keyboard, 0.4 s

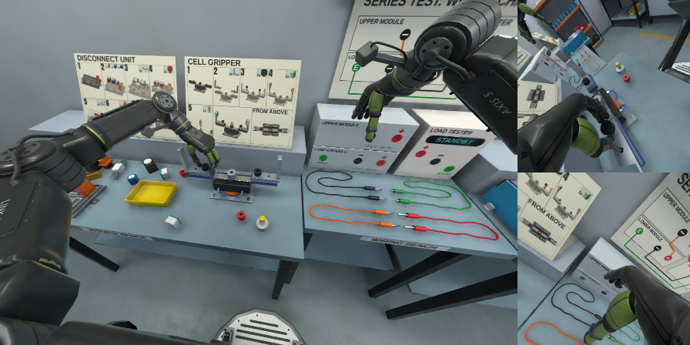R 274 228 414, 0 100 0, 14 0 99, 96, tips 15 -12 123, 21 106 124, 4 106 125, -13 107 122, -28 104 102. L -190 411 459, -2 100 -1, -97 -1 25, 30, tips 15 -24 124, 24 -70 125, 6 -69 125, -10 -40 66, -21 -39 60. Base. Camera 531, 0 70 72, 100 0 0

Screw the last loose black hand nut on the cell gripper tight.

L> r1 s1 q28 middle 0 -2 0
